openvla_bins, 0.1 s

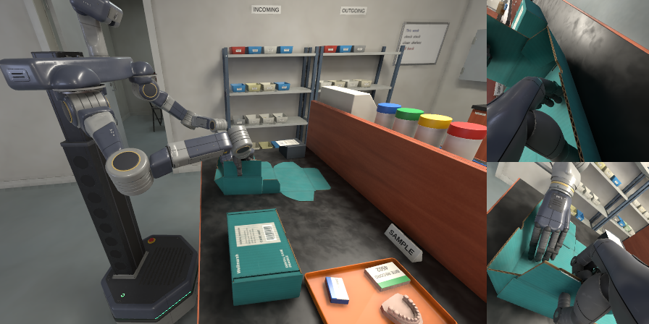R -12 31 869, 5 80 60, 6 -60 80, 5, tips 16 23 107, 21 42 63, 6 44 75, -10 41 66, -21 39 57. L -61 53 1036, 30 85 43, -11 -42 90, 90, tips 15 6 124, 21 -100 125, 4 -99 125, -12 -100 122, -28 -99 105. Base. Camera 1337, -2 -90 -44

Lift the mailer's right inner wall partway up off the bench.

128 125 137 123 128 128 11 128 128 128 128 128 128 128 128 128 128 128 128 128 128 128 128 128 128 128 128 128 201 128 128 128 128 128 128 128 128 128 128 128 128 128 128 128 128 128 128
